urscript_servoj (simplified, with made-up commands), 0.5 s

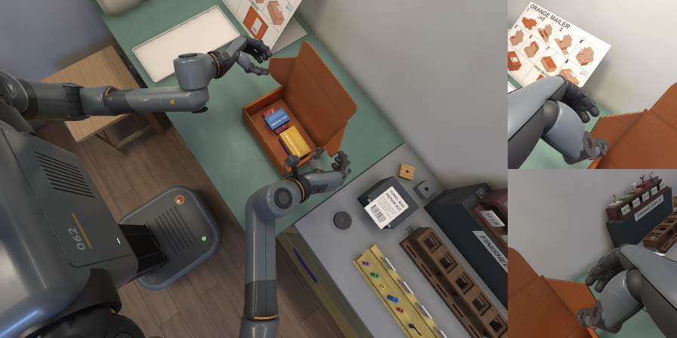R joints 19 51 -49 116 -19 -62 152, 615 -156 974, 70 50 -50, 58 -81 1, 35, tips 16 20 124, 26 71 125, 6 72 124, -15 72 121. L joints 6 27 -28 112 -19 -53 121, 627 158 973, 67 -54 -50, -63 -78 0, 34, tips 17 -21 123, 26 -72 125, 6 -73 124, -15 -73 121. Torso joints 680. Base. Camera 317 -180 1595, 18 16 -97, 82 -56 6
right: servoj([0.3288, 0.8889, -0.8477, 2.0208, -0.3284, -1.0800, 2.6447])
right: rq_move(163)
right: set_thumb([0.016, 0.020, 0.124])
right: set_index([0.026, 0.071, 0.125])
right: set_middle([0.006, 0.072, 0.124])
right: set_ring([-0.015, 0.072, 0.121])
left: servoj([0.1039, 0.4655, -0.4889, 1.9597, -0.3366, -0.9174, 2.1079])
left: rq_move(164)
left: set_thumb([0.017, -0.021, 0.123])
left: set_index([0.026, -0.072, 0.125])
left: set_middle([0.006, -0.073, 0.124])
left: set_ring([-0.015, -0.073, 0.121])
set_torso([0.680])
set_base([0.000, 0.000, 0.0000])

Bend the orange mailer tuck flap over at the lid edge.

right: servoj([0.1973, 0.9514, -0.7578, 2.0971, -0.3359, -0.9931, 2.6090])
right: rq_move(161)
right: set_thumb([0.016, 0.021, 0.124])
right: set_index([0.026, 0.073, 0.125])
left: servoj([0.0167, 0.5527, -0.4475, 2.0463, -0.2605, -0.8569, 2.0741])
left: set_thumb([0.017, -0.022, 0.123])
left: set_index([0.026, -0.073, 0.125])
left: set_ring([-0.015, -0.072, 0.121])
